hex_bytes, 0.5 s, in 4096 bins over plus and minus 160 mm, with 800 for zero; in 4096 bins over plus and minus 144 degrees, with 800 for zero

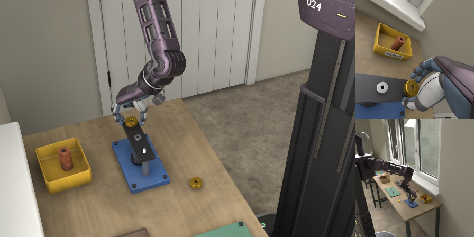R -120 831 953, 1 100 0, -98 1 18, 39, tips 12 13 104, 20 64 105, 5 65 105, -9 34 51, -18 34 45. Base. Camera 939, 0 65 76, 100 0 0

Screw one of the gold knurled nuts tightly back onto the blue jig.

7FB80A7FF7F78014E386B8008008008008008008008008008017FF81D8027F3811800800800
